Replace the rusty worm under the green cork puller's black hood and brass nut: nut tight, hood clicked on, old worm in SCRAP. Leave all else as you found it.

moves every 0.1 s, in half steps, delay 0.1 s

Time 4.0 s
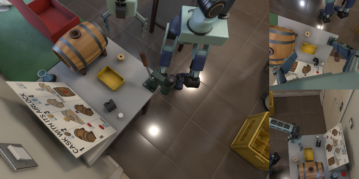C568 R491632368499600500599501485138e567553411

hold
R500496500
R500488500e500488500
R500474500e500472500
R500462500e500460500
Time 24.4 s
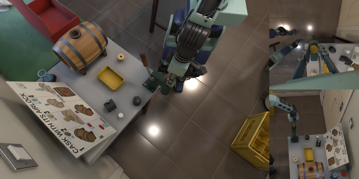C568 R543656326500600500476500403032e572523380

R500496500499394498500
R500494500499394498500
R500494500497394499500
R500494500497396499500
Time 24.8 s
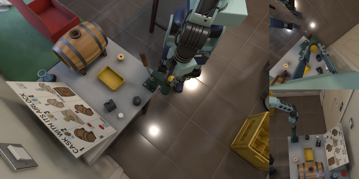C568 R543656326500600500544500410032e567523383

R500494500499394498500e470504520
R500494500500394500500
R500492500499392498500
R500492500499394498500
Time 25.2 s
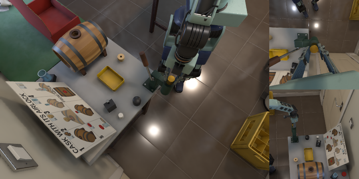C568 R543656326500600500598500479032e560525387

R500492500499394498500e468506521
R500492500499396498500e467508522
R500492500499396498500e468508521
R500492500499394498500e468508521
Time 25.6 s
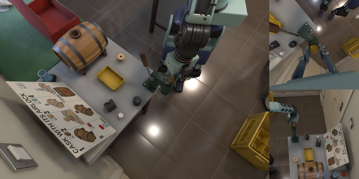C568 R543656326500600500589500546032e555526389

R500490500499392498500e466510520
R500490500499392498500e466514520
R500490500499394498500e466516520
R500490500499394498500e466518520
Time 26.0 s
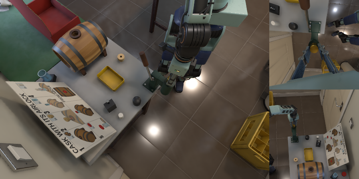C568 R543656326500600500528500596032e548529393

R500490500499394498500e467520519
R502490499499394498500e467522519
R502490499500394500500e464522519
R500490500500394500500
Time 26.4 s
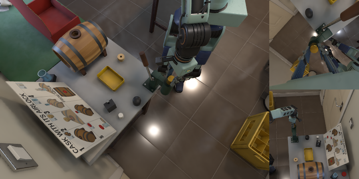C568 R543656326500600501442499582032e538535397

R500490500499394498500
R500490500499394498500
R500490500499396498500
R500490500499402498500
